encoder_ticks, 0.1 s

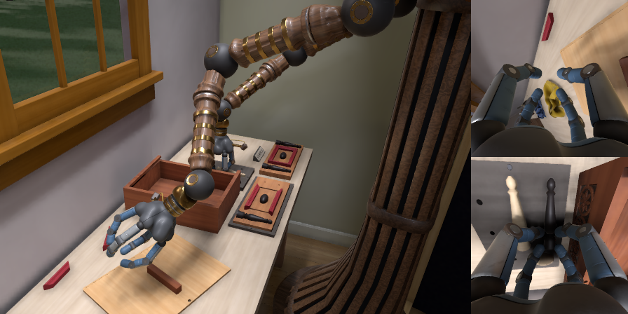R joints 13 58 -108 71 65 -60 11, 613 74 40, -2 9 -100, 54 84 7, 38, tips 0 -28 179, 29 0 179, 1 30 179, -29 0 179. L joints -1 69 133 100 9 -55 -68, 517 733 147, 52 59 -62, 19 -79 -59, 50, tips 0 35 179, 35 0 178, 0 -34 179, -34 0 179. Torso joints 568. Base. Camera -123 1291 867, 42 -78 -46, -87 -49 5
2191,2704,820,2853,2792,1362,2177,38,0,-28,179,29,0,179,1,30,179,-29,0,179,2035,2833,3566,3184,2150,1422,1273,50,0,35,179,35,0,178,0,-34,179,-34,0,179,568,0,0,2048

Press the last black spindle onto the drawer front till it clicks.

2179,2703,818,2841,2788,1357,2177,33,0,-23,179,27,0,179,0,29,179,-27,0,179,2035,2833,3566,3183,2150,1422,1273,50,0,35,179,35,0,178,0,-35,178,-35,0,178,568,0,0,2048
